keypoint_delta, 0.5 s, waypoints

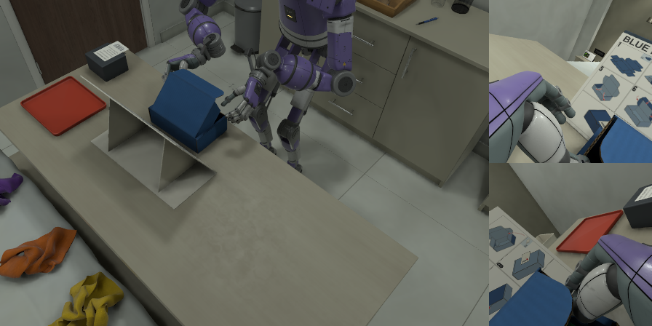R -234 1011 1185, -24 40 -88, -96 0 27, 0, tips 15 38 124, 20 54 125, 4 53 125, -12 55 121. L -31 998 1052, -80 53 -26, -26 8 96, 52, tips 15 -13 124, 21 -81 125, 4 -81 125, -12 -81 122. Base. Camera 1121, 2 77 64, 100 -3 0

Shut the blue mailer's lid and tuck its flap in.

R501502498498501502507501499t499509497i500488495m500498499r500500500 L494450456552554542513542529t500501500m500500499r500499500 B500500500
